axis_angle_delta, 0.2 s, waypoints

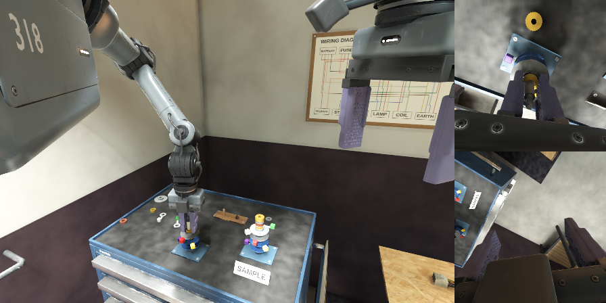R 387 -64 455, 0 0 -100, 0 -100 0, 94. L 217 383 87, 0 0 -100, 88 -47 0, 20. Base. Camera 149 -244 542, 28 90 -33, 95 -31 -3

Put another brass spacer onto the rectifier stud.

right position: 0.0 0.0 -0.1
left position: -0.1 0.0 0.1; rotation: -0.59 0.64 -0.49 0.8; gripper: 3.0
base: 0.0 0.0 0.0
